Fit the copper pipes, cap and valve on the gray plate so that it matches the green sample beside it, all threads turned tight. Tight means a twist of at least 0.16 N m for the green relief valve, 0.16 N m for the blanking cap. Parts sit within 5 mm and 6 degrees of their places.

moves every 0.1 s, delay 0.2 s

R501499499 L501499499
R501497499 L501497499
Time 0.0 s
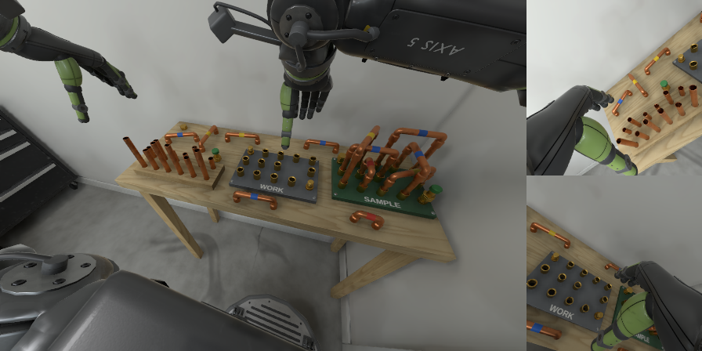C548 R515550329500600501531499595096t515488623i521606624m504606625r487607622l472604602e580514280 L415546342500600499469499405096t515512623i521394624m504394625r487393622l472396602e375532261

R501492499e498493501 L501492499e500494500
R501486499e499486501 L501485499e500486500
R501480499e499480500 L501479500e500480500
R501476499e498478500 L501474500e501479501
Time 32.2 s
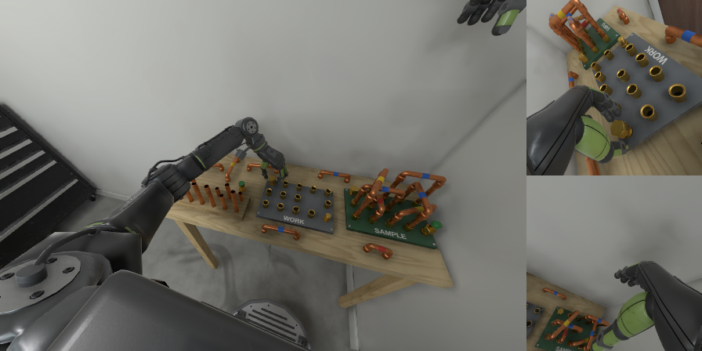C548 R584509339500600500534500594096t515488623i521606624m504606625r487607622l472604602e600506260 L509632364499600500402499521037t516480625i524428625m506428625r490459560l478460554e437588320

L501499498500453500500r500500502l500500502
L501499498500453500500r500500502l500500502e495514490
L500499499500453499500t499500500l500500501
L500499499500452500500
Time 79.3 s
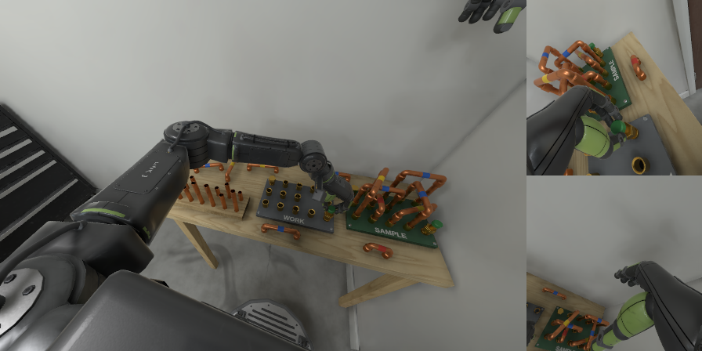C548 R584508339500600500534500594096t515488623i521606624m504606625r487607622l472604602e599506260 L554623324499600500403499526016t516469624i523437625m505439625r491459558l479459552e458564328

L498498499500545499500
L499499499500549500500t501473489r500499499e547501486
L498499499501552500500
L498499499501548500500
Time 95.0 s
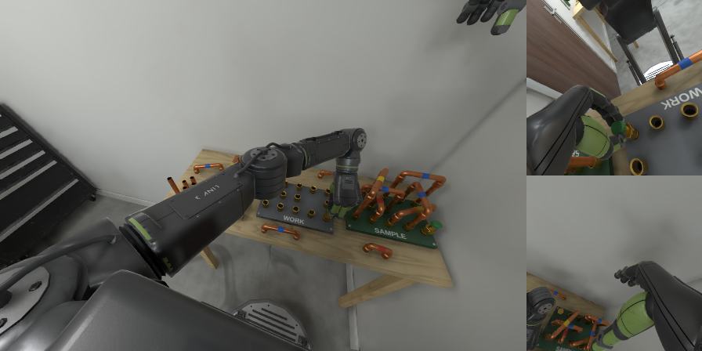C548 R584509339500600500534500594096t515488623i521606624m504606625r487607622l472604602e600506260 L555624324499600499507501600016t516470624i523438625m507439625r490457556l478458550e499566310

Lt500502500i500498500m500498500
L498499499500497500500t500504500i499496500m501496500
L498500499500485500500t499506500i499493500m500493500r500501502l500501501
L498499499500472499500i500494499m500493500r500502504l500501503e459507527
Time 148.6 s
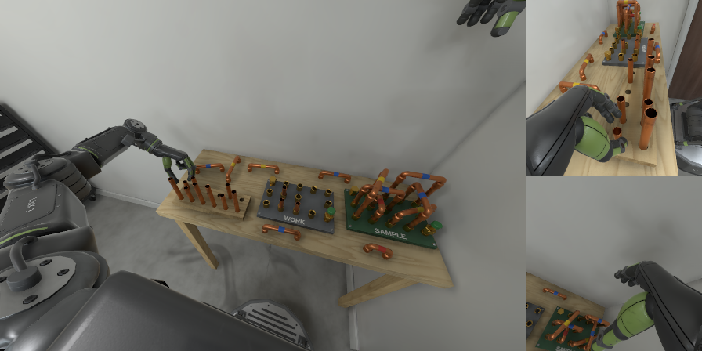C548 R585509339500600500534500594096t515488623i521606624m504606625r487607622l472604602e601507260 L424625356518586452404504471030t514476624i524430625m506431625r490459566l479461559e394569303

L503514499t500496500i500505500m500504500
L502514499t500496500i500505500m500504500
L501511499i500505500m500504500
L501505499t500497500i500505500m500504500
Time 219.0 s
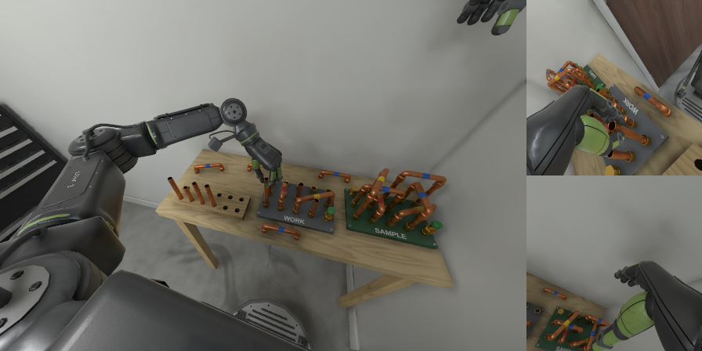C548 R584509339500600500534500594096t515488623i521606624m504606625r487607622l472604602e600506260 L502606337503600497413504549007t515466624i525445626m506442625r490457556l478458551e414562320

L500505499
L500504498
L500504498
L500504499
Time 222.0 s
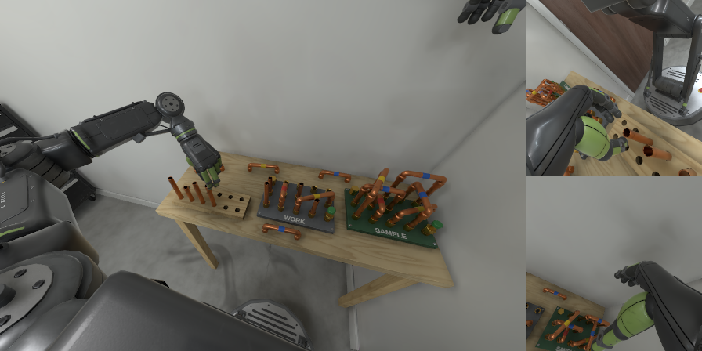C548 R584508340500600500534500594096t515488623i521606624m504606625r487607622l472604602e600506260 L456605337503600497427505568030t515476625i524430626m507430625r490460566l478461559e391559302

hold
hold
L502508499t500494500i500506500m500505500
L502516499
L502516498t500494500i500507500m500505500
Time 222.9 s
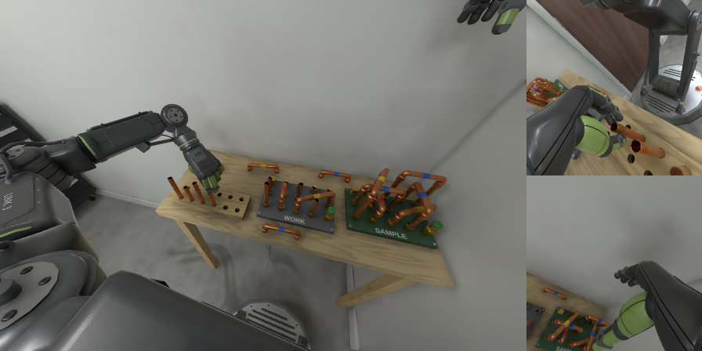C548 R584508340500600500534500594096t515488623i521606624m504606625r487607622l472604602e600506260 L455613336502600496428504569016t515469625i524439626m507437625r490460566l478461559e391561302

Lt501500500i499502500m500505500
Lt501493498i499503499m500502499
Lt502486495i498506497m499504497r500500497l501500498
hold
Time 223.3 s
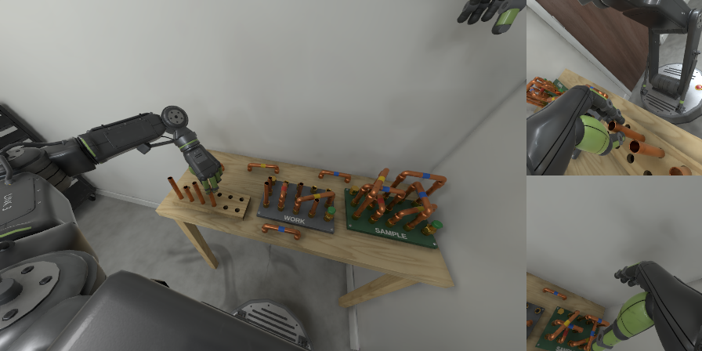C548 R584508340500600500534500594096t515488623i521606624m504606625r487607622l472604602e600506260 L455613336503600497428504569010t515467625i524444626m507442626r490460566l478461559e390561302

Lr500500497l501499497
Lt501489497r500500497
Li498507498r500500497l500500498
Lr500500497l500500498
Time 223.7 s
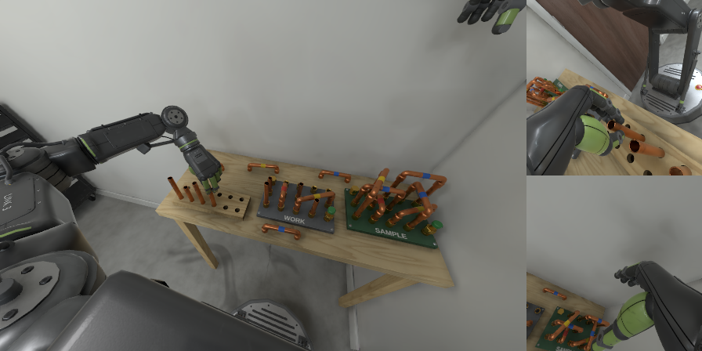C548 R584508340500600500534500594096t515488623i521606624m504606625r487607622l472604602e600506260 L455613336503600497428504569007t515465624i524443626m506441625r490460563l479460556e390561301

hold
L500497499r500499497l500499498
L500487499
L502476499500499500500l500499498
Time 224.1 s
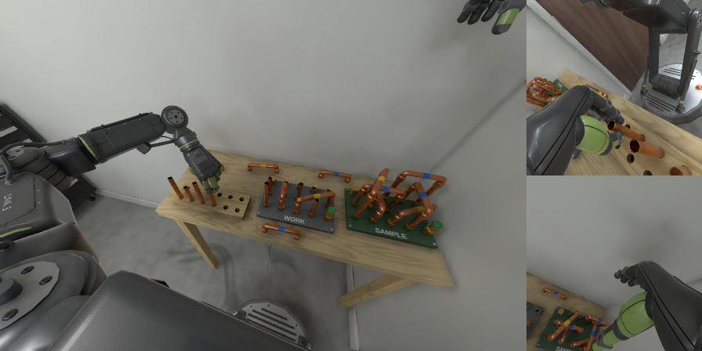C548 R584508340500600500534500594096t515488623i521606624m504606625r487607622l472604602e600506260 L455613336503600497428504569007t514465624i524443626m506441625r490460559l479460554e390561301

L510469502500496500500r499499498l500499498
L520466505500492500500e508490510
L530466509500487500500t501487496i499508497m500505498r500499499
L537469512500484500500t502485495i498509496m500506497r500498499
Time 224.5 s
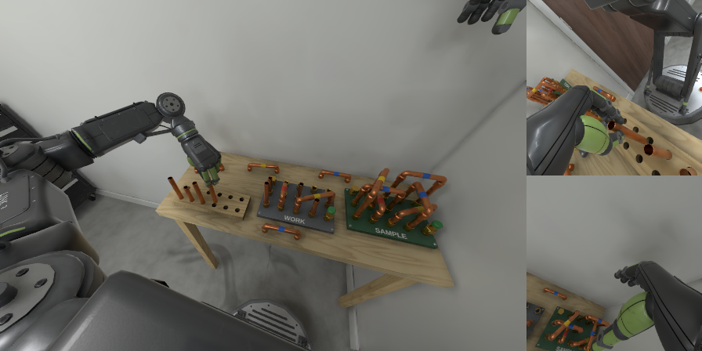C548 R584508339500600500534500594096t515488623i521606624m504606625r487607622l472604602e600506260 L459601338503600497424504564007t514465624i524443626m506441625r490458556l478458551e392558303

L540473513500483500500t502484494i498510496m500507497
L540477513500483500500
L540480513500482500500
L540482513501482500500
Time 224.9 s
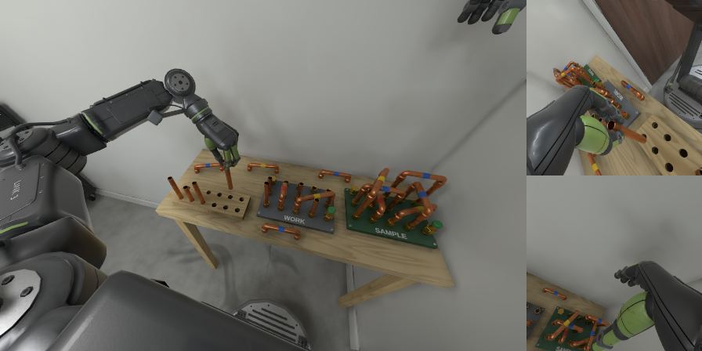C548 R584508340500600500534500594096t515488623i521606624m504606625r487607622l472604602e600506260 L473590343503600497411504546007t514464624i524444625m506441625r490457556l478458551e397555309

L540485513501482500500
L541488513500482499500
L541491513500482499500e524491514
L540495513501483500500
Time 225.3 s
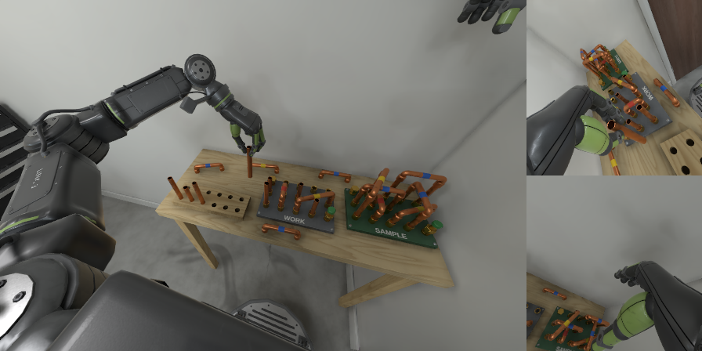C548 R584508339500600500534500594096t515488623i521606624m504606625r487607622l472604602e600506260 L491584350503600498402503520007t514464624i524444625m506441625r490457556l478458551e406553316

L540500513501483500500
L539507513501482500500
L537517512501483500500
L534527511500485500500
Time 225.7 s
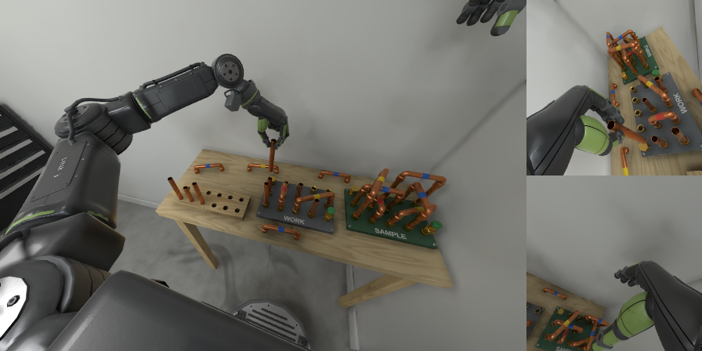C548 R584509339500600500534500594096t515488623i521606624m504606625r487607622l472604602e600506260 L511584357503600499400503491007t514464624i524444625m506441625r490457556l478458551e420550323

L525534508500489500500e519509506
L514536504501493500500e512510503
L505531501501496500500
L501521499
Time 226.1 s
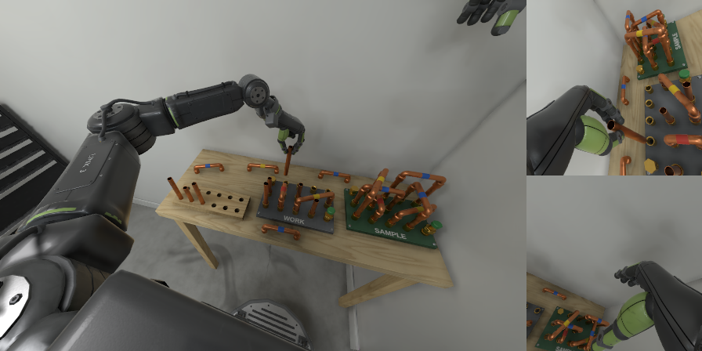C548 R584509339500600500534500594096t515488623i521606624m504606625r487607622l472604602e600506260 L522596361502600500403502475007t514464624i524444625m506441625r490457556l478458551e427552326

L499510499t502487496i498508497m500506498
L499502499t502490497i498507498m500504498
hold
hold
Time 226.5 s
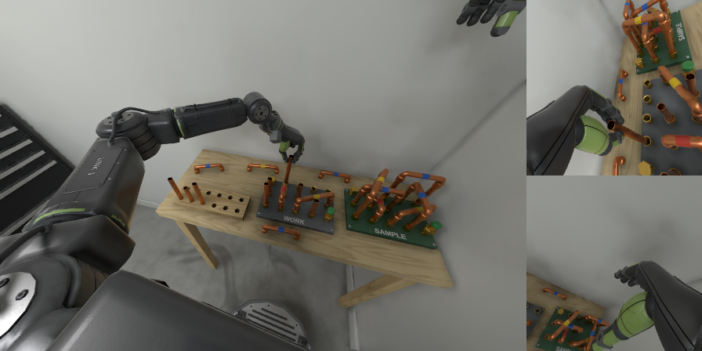C548 R584509339500600500534500594096t515488623i521606624m504606625r487607622l472604602e600507260 L523604362503600500404503472007t514465624i524444626m506441625r490457556l478458551e428556326

hold
hold
hold
L499499499
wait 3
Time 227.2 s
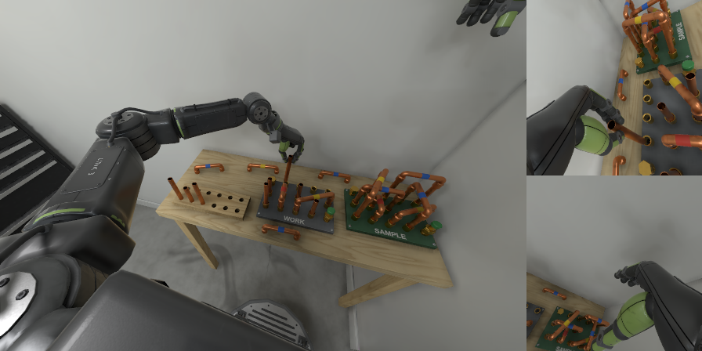C548 R584509339500600500534500594096t515488623i521606624m504606625r487607622l472604602e600507260 L522604362503600500404503472007t514465624i524444626m506441625r490457556l478458551e428556326

L499499498499500499500
L498500497497500498500
L498501496
L499503497
L500504498
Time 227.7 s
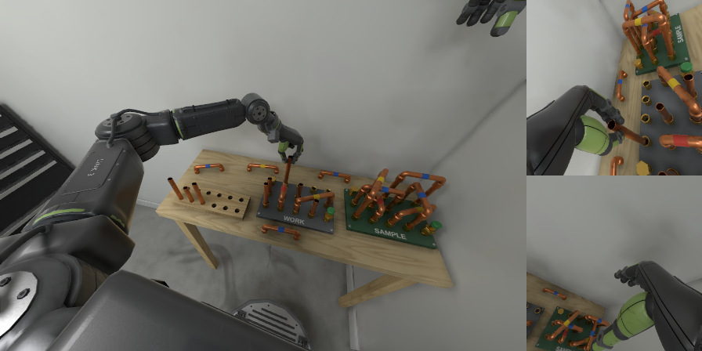C548 R584509339500600500534500594096t515488623i521606624m504606625r487607622l472604602e600507260 L522605361504600498404503472007t514465624i524444626m506441625r490457556l478458551e427557326

L500504499
L500504499
L499505499
L499505499
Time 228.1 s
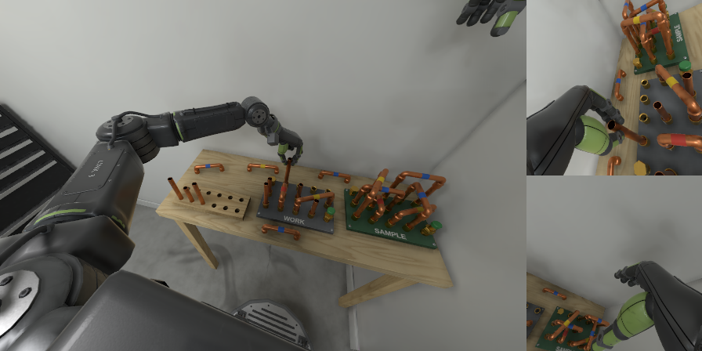C548 R584509339500600500534500594096t515488623i521606624m504606625r487607622l472604602e600507260 L522607361504600498404504472007t514465624i524444626m506441625r490457556l478458551e427558326

L500504499
L500504499
L500504499
L500504499
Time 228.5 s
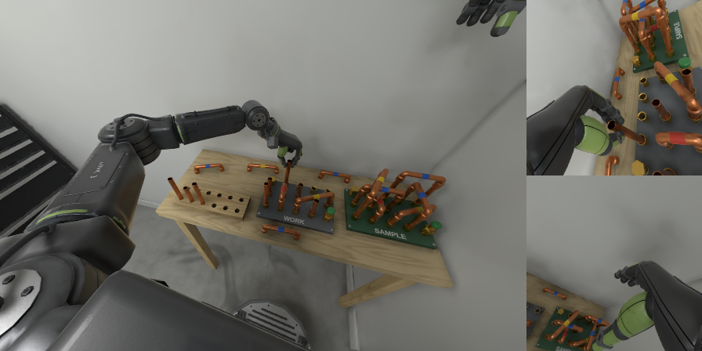C548 R584509339500600500534500594096t515488623i521606624m504606625r487607622l472604602e600507260 L522609361504600498404503472007t514465624i524444626m506441625r490457556l478458551e427559325

L500504498
L499503498
hold
hold
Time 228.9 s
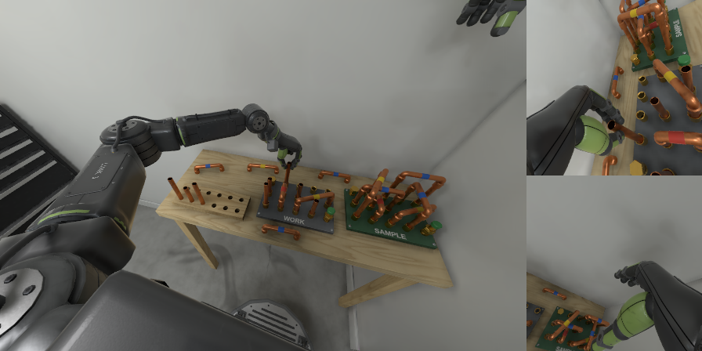C548 R584509339500600500534500594096t515488623i521606624m504606625r487607622l472604602e600507260 L522612361504600497404504472007t514465624i524444626m506441625r490457556l478458551e427560325

L500499499
hold
Lt500495498i499504498m500502499
Lt500501500i500501500m500501500
Lt500502500i500498500m500498500
Lt500503500i500495500m500495500
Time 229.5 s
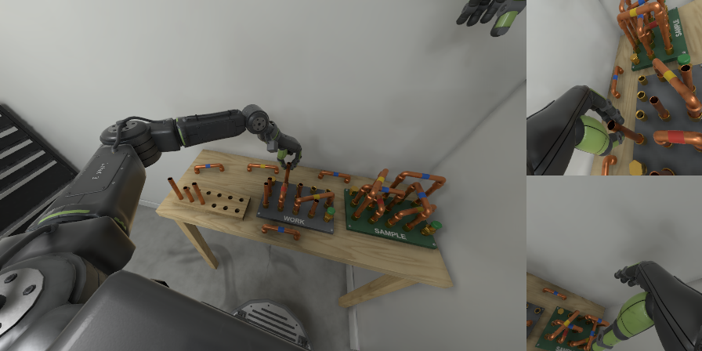C548 R584509339500600500534500594096t515488623i521606624m504606625r487607622l472604602e600507260 L522612361504600498404504472009t514466624i524444626m506441625r490457556l478458551e427561325

L499493499t501510500i500487500m500488500r500501502l500501501
L499481499i500487499r500504503l500500503
L495473497500502500500t501506500i500492499m500495500r500501505l500501503
L488473495500505500500i500498500r500501503l501502505
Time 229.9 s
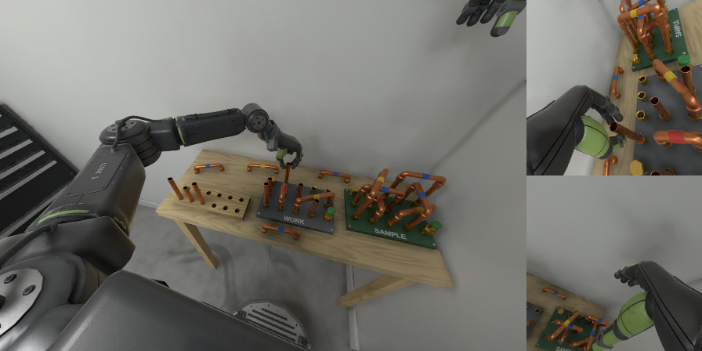C548 R584509339500600500534500594096t515488623i521606624m504606625r487607622l472604602e600507260 L522610361504600498404503472024t514473624i524435626m506433625r490458557l478459552e427560325

L476478493500509500500r500499505l501502504
L462484489500514500500l500500503e472495490
L454490487500517500500i500501500r500499503l500500502
L452494487500518500500r500500502l500500502
